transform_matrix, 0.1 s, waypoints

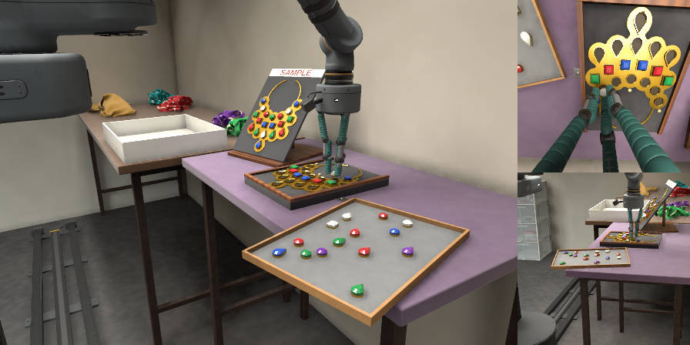R 679 30 55, -2 0 -100, -70 71 1, 16. Camera 98 -652 325, 46 84 -30, 87 -49 -3
matrix: -0.709 -0.705 -0.018 0.679 -0.705 0.710 0.000 0.030 0.013 0.013 -1.000 0.055; gripper: 0.016

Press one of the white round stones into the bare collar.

matrix: -0.709 -0.705 -0.018 0.679 -0.705 0.709 0.000 0.029 0.012 0.013 -1.000 0.056; gripper: 0.011
